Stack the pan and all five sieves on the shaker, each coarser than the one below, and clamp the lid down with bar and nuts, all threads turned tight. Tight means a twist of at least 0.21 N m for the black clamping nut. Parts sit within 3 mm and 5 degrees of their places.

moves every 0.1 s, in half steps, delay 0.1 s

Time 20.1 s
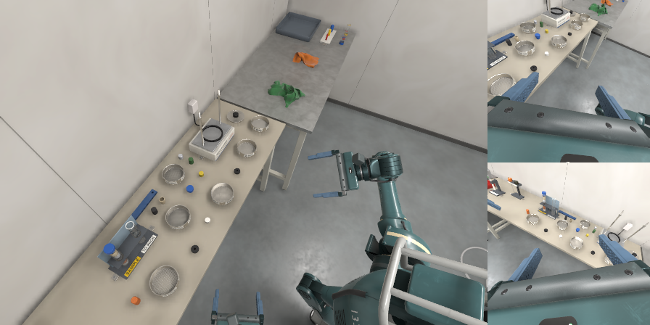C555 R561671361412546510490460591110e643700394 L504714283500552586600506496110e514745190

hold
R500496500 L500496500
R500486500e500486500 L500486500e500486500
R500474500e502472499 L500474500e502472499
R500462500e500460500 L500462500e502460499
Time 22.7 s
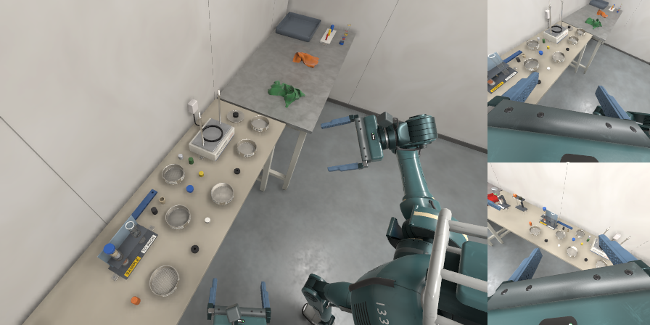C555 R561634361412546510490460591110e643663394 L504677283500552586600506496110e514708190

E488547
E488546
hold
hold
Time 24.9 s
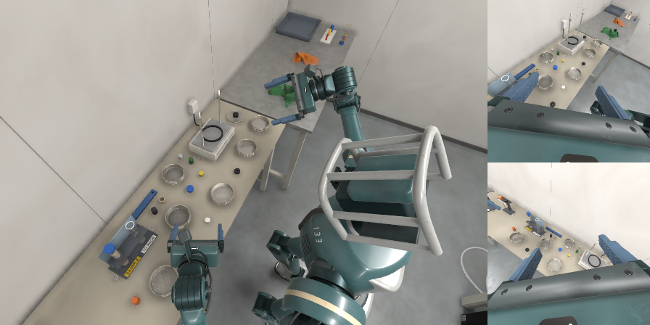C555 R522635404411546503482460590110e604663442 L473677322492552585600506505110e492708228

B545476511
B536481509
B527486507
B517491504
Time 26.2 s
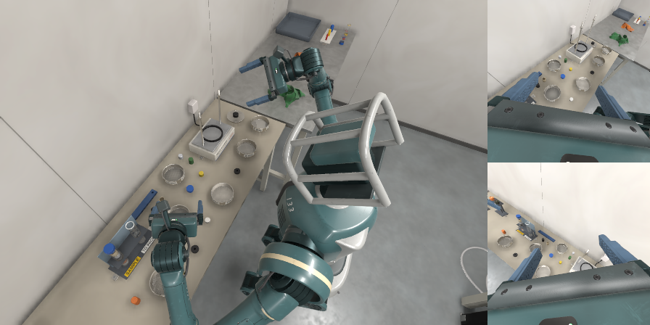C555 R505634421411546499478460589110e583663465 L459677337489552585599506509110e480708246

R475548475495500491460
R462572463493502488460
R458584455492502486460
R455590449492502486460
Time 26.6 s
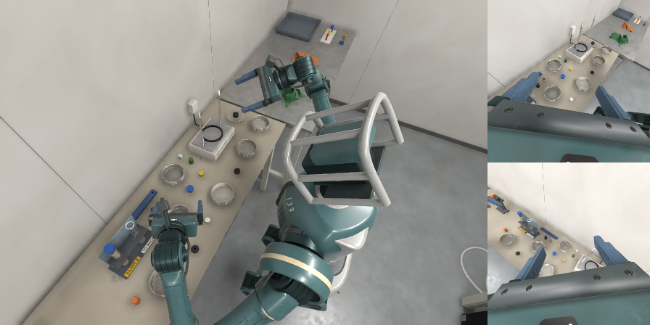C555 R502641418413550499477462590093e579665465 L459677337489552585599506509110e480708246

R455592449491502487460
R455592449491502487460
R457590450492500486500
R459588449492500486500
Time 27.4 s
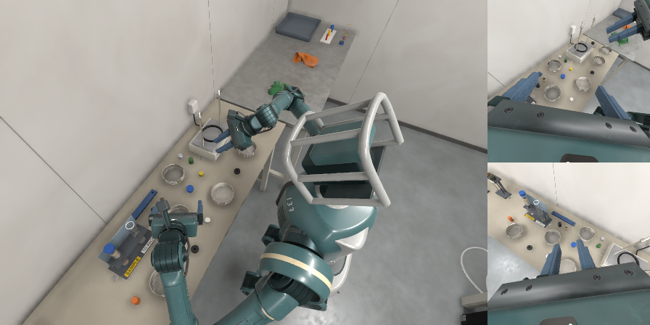C555 R481683395426567494474479594031e554677459 L459677337489552585599506509110e480708246

R461588448494502489500
R458590447494502489500
R460590447493500490500
R462588446493500490500
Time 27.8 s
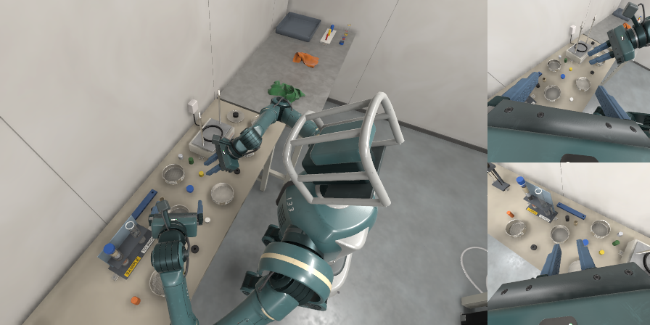C555 R472702384431572492473485595031e543686451 L459677337489552585599506509110e480708246

R462590446494502489500
R459590445495502491500
R460590447495500491500
R462588446494500492500
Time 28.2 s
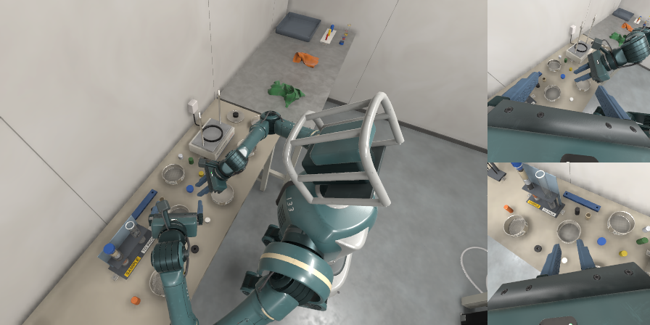C555 R463722372437577489473491596031e535697441 L459677337489552585599506509110e480708246

R462588446494502492500e472536447
R463586447495502491500
R462582450495500491500
R469566460
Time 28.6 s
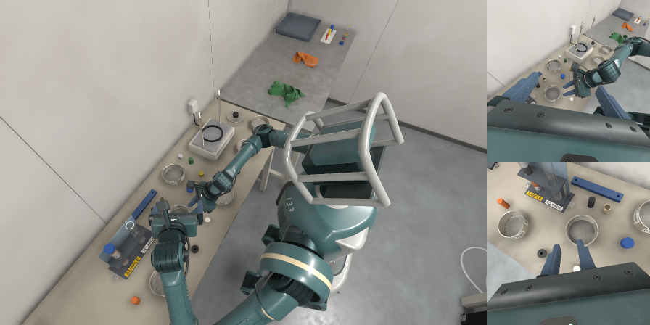C555 R455741361442580487474497596031e529705430 L459677337489552585599506509110e480708246

R479546473496500497500
R489522488
hold
hold
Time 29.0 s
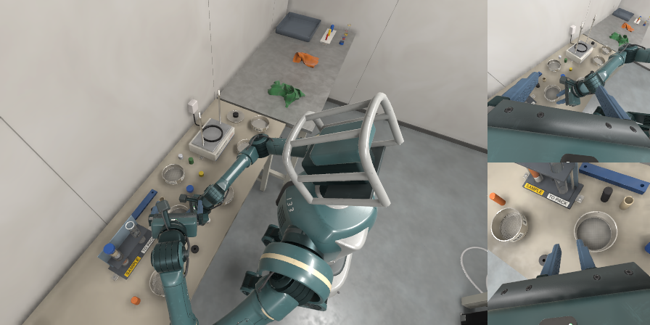C555 R450752354444582485474500596031e526709422 L459677337489552585599506509110e480708246

hold
hold
R489520508
R475544513
R465560512
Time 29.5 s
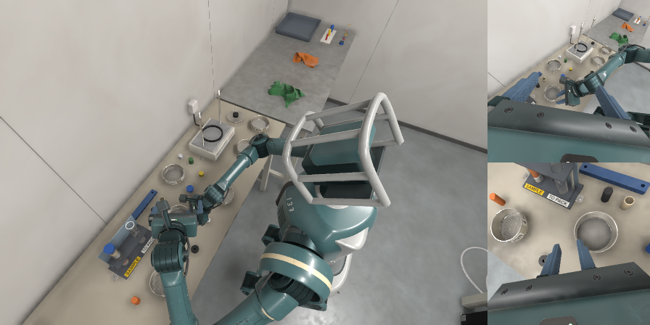C555 R449754355444582485474500597031e527710422 L459677337489552585599506509110e480708246

R462562505
R465554498
R472540495
R486522496
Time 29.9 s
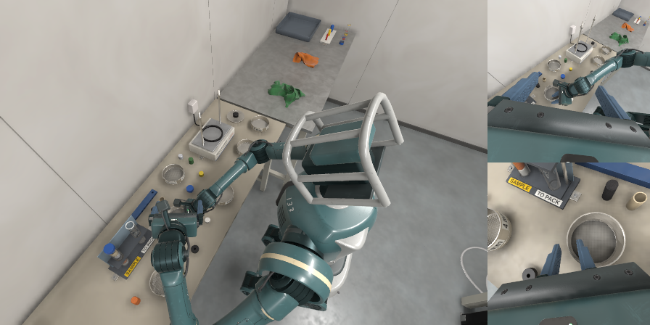C555 R442766356444582485474500596031e526713417 L459677337489552585599506509110e480708246

hold
R500500500500502500500
R500500500500502500469
hold
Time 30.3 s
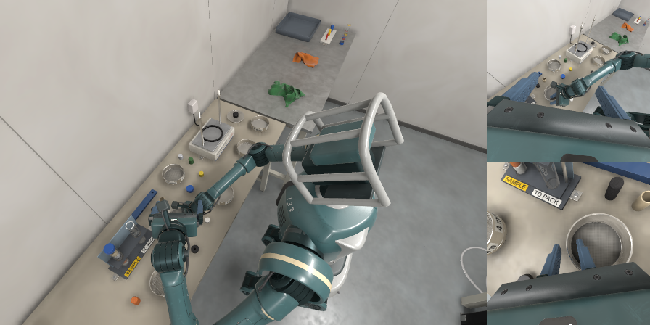C555 R440769356444582485474500597031e526714414 L459677337489552585599506509110e480708246

hold
hold
hold
hold
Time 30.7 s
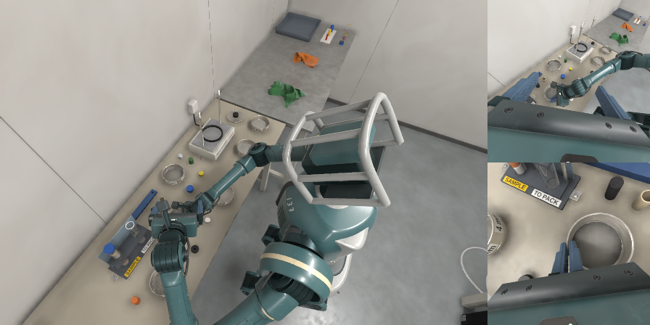C555 R440769356444582485474500597005e526714414 L459677337489552585599506509110e480708246

R500494500
R500472500
R501448502
R506432508
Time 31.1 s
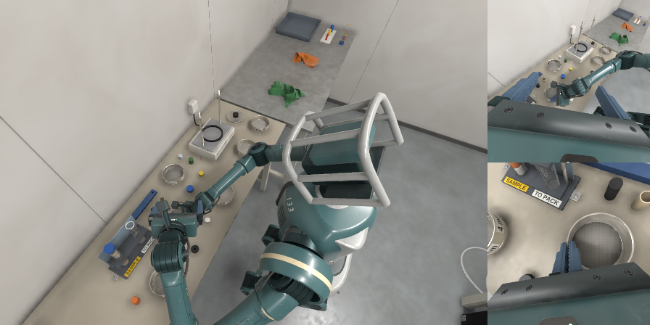C555 R440767356444582485474500597004e525713415 L459677337489552585599506509110e480708246

R516428517
R531436533
R545450551502502499500
R557460565e540480574
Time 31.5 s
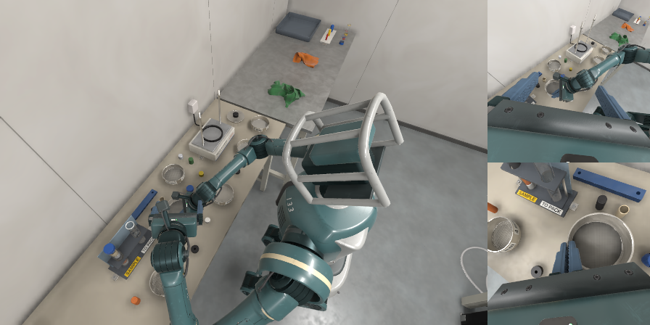C555 R444753359444582485474500597004e526708422 L459677337489551585599506509110e480708246

R565462572500502500500e550478580
R570462576
R573462577499502498500
R570464576
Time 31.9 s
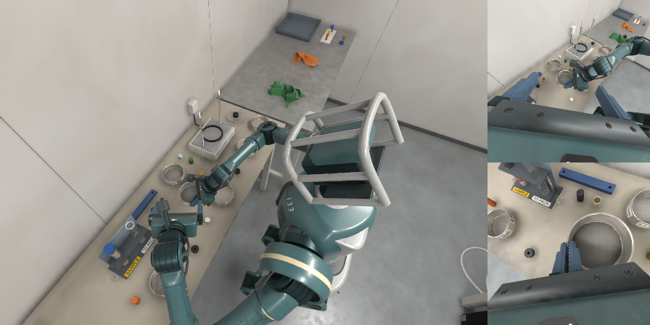C555 R455745372444582486476500597004e536704439 L459677337489551585599506509110e480709246

R570464576502504499500
R570464576
R570464576500502500500
R570464576500502500500
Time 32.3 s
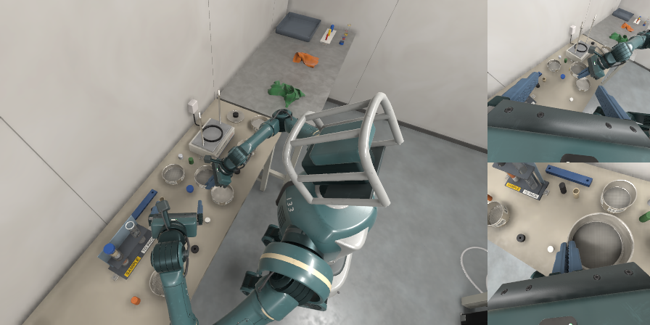C555 R473736390444582488478500598004e553699453 L459677337489551585599506509110e480708246

R570464576
R571462578500504500500e606448536
R571462578
R569462579502502499500
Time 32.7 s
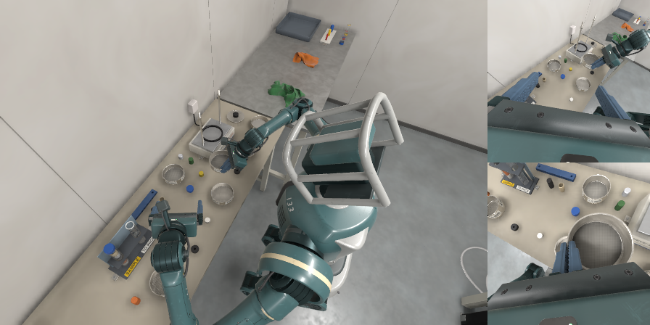C555 R488728406444582488480500598004e574691462 L459677337489551585599506509110e480709246

R567464575502502499500
R566464573
R562466569500504500500
R550472555
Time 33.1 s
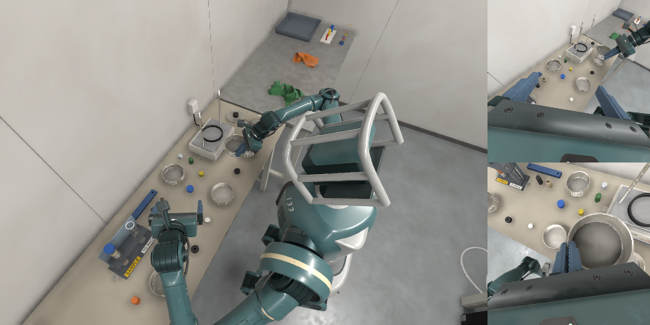C555 R503720422444582489481500598004e599679464 L459677337489552585599506509110e480709246

R536482537
R518490520
hold
hold
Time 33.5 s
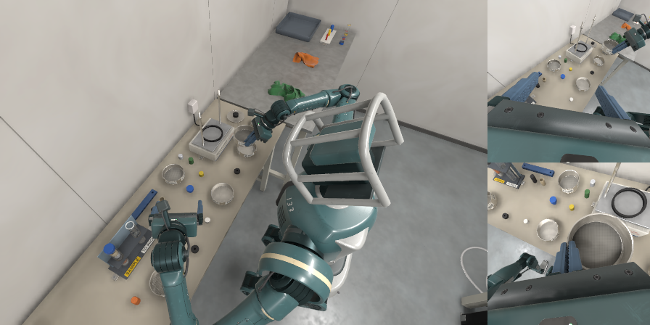C555 R511716431443582490483500598004e613672460 L459677337489552585599506509110e480708246

R500500500
L501502502500500500460
L507518517497498499460
L514538535495494498460
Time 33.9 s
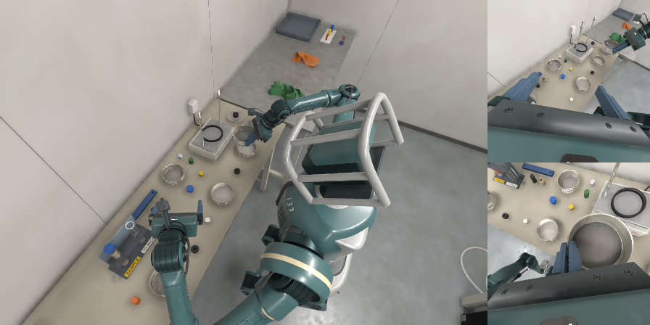C555 R511715431444582490483500598004e613672460 L459678338489552585599506509105e480709246

L522558554492492498460
L528570565491492496460
L531576570490490494460
L532578569488490495460
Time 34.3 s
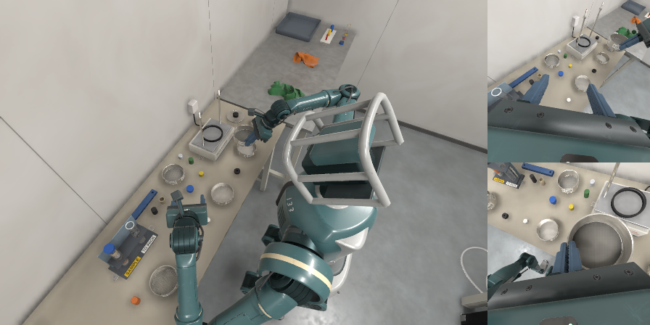C555 R511716431444582490483500598004e613672460 L464691350486557581599504514069e479712251

L535578565488490495466
L537578564488488495500e507540564
L538580563488488495500e513542568
L542580561488490495500e517540566
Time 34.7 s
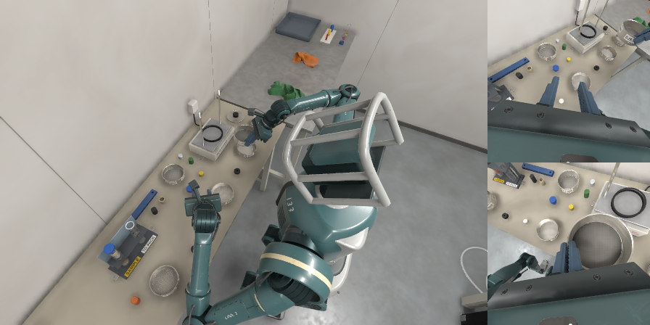C555 R511715431444582490483500598004e613672460 L471708364482565574598502522033e479719264

L543578559488490495500
L546578557488488495500
L548578556488488495500
L550578555488490495500
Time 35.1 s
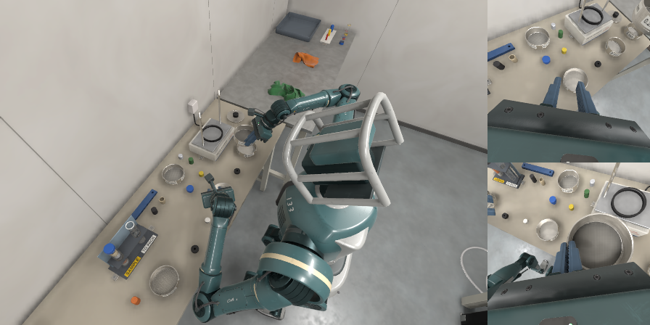C555 R511716431444582490483500598004e613672460 L481725377479572566595501530030e483728278

L552580554488490495500
L554578550488488495500
L555574548490490494500e517510550
L555572543490490494500e493488547
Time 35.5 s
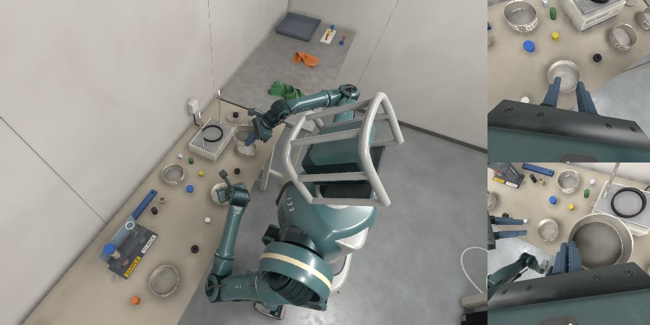C555 R511716431444582490483500598004e613672460 L492742389476578558593500538030e491734290

L540556533491492496500e484480538
L530540522494496497500e489484531
L515520510497498499500e494492514
L506506503
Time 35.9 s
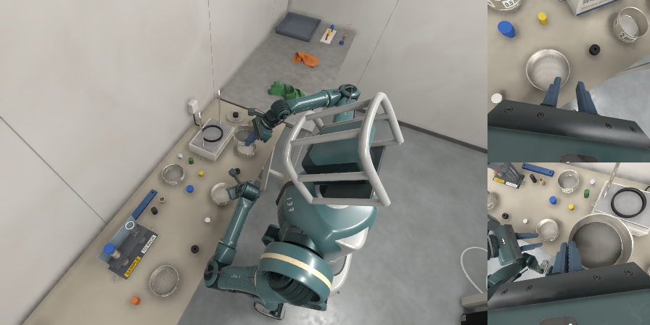C555 R511716431444582490483501598004e613672460 L500754395476582552591500542030e489731299

hold
hold
L494518510e490492503
L488538520e485486506
L484554529e494492510
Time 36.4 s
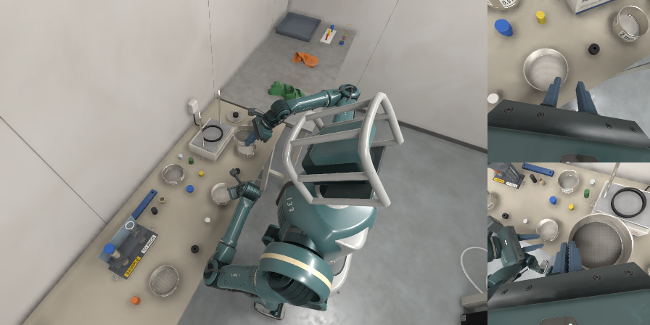C555 R511716431444582490483500598004e613672460 L500755396475582552591500542030e488731300

L484558534
L487550527
L491536521
L494518510
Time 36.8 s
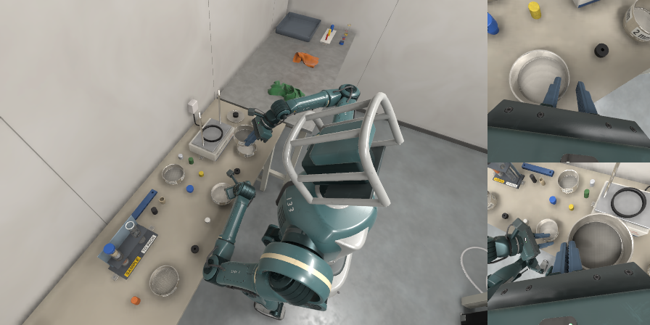C555 R511716431444582490483500599004e613672460 L496766402475582552590500543030e489730302

hold
hold
L500498500500500500470
hold
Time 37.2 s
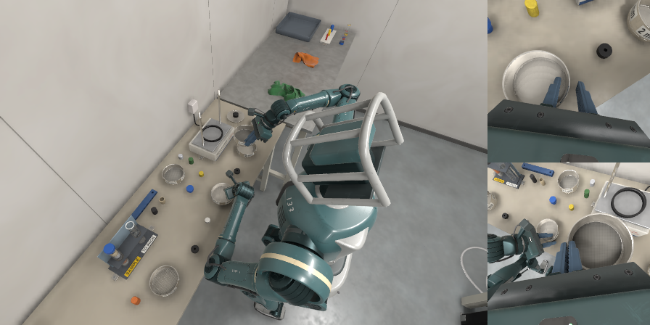C555 R511716431444582490483501598004e613672460 L495769404475582552591500542030e489730303

hold
hold
hold
hold
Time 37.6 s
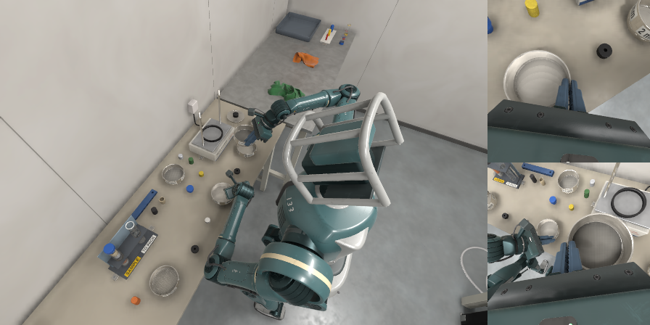C555 R511716431444582490483501598004e613672460 L495769404475582552591500543004e489730303

L500496500
L500474500
L500446500e473474510
L505426493500500500500e461460512
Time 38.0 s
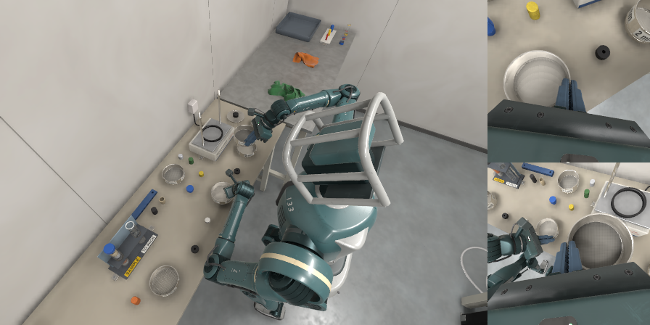C555 R511716431444582490483501598004e613672460 L495765404476582552590500543004e489730303

L512418480e468466508
L525418462500496500500e480480497
L534426445500494500500e486488491
L542432434500494500500e473472492
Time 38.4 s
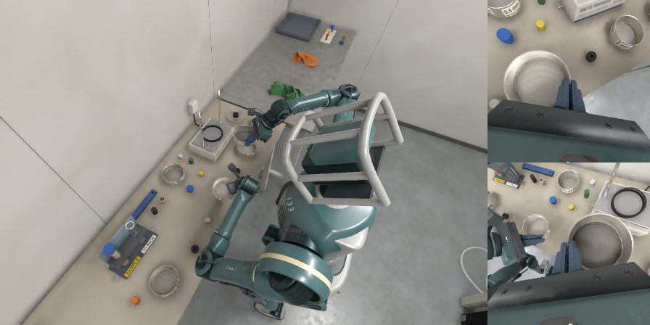C555 R511716431444582490483501598004e613672460 L498750400475582552590500544004e483723305

L546434430500494500500e457448500
L545438428498494501500e451430510
L544442433498494501500e456426519
L534454445e470436521
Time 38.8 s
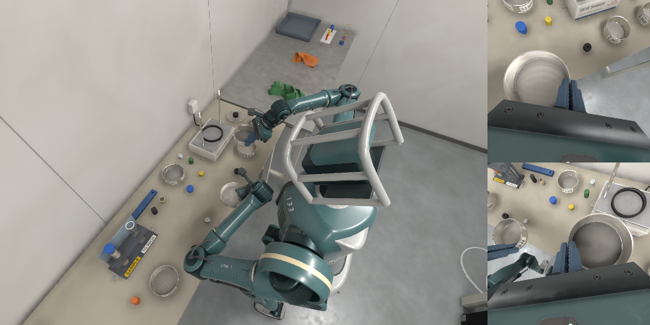C555 R511716431444582490483501598004e613672460 L509735383473582551588500548004e475714304

L525468462498496501500e478450518
L512484480e490472512
L505494493500500500500e497490504
hold
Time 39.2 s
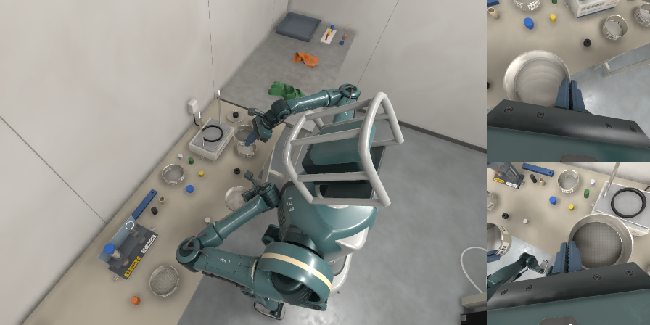C555 R511715431444582490483500598004e613672460 L513729377471582550586500550004e470704308

hold
hold
B501498500
B502495500
B504490500
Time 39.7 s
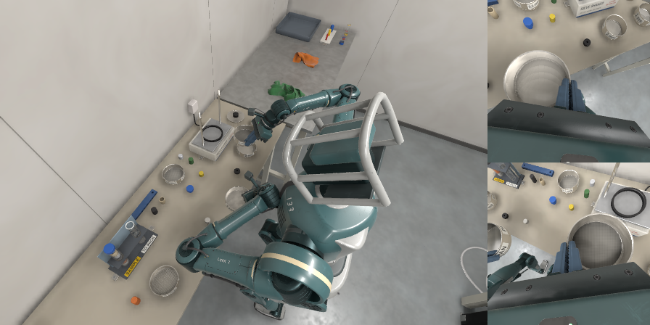C555 R511716431444582490483500598004e613672461 L513729377472582550587500550004e470704308

L501500502 B507486500
B509482500
B510479500
B512475500
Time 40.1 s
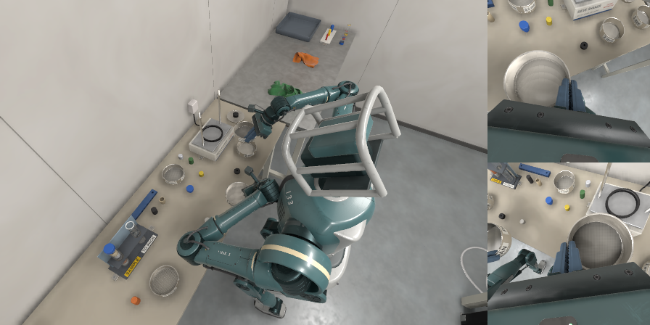C555 R511715436444582490483500598004e613672467 L513729382472582550587500550004e470704314

B513472500
B515470500
B516468500
B517465500
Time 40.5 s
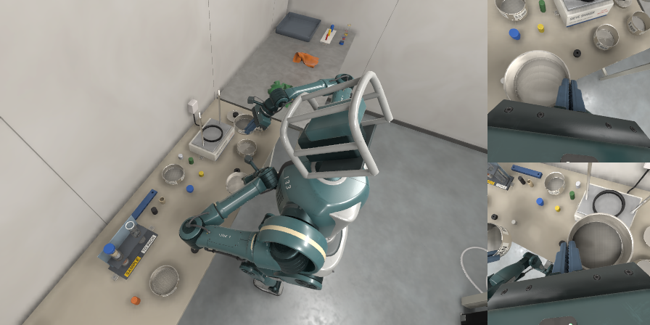C555 R511716448444582490483501598004e613672480 L513729394472582550587500550004e470704327

B517463500
B518463500
B518462500
B519461500
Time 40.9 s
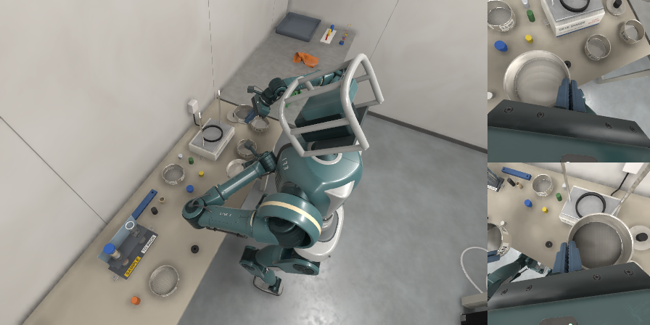C555 R511716467444582490483501598004e613672497 L513729413472582550587500550004e470704344

B519461500
B519462500
B518463500
B517464500
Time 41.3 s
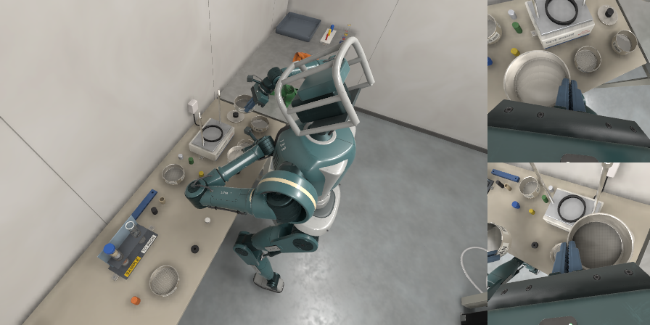C555 R510716486444582490483501598004e612672515 L513729431472582550587500550004e469704362

B516465500
B516467500
B515470500
B513473500
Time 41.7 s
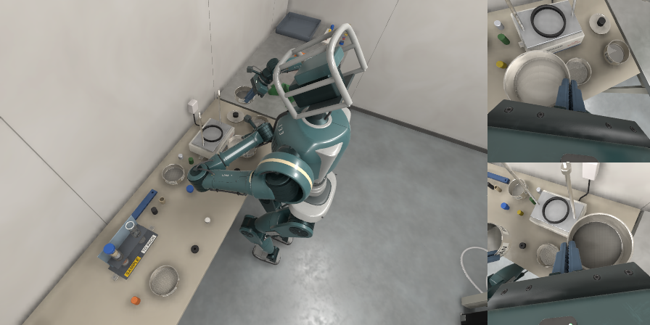C555 R510716502444582490483501598004e612672532 L513729448472582550587500550004e469704379

B511477500
B510479500
B508483500
B506487500
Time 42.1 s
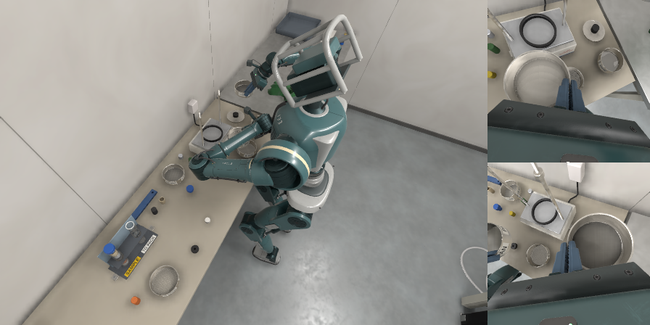C555 R510716514444582490483501598004e612672543 L512729460472582550587500550004e469704390

B504491500
B503495500
hold
hold
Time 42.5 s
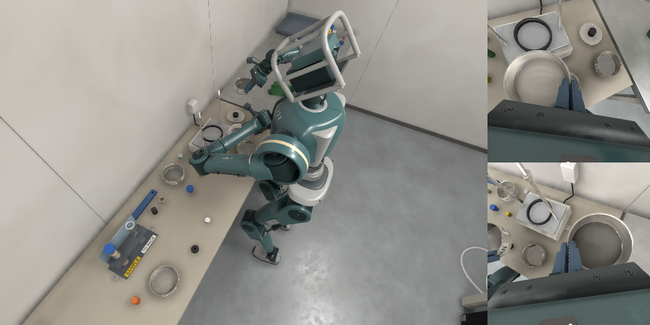C555 R510716519444582490483501598004e612672548 L512729464472582550587500550004e469704395

hold
hold
hold
hold
L488510511e490486494
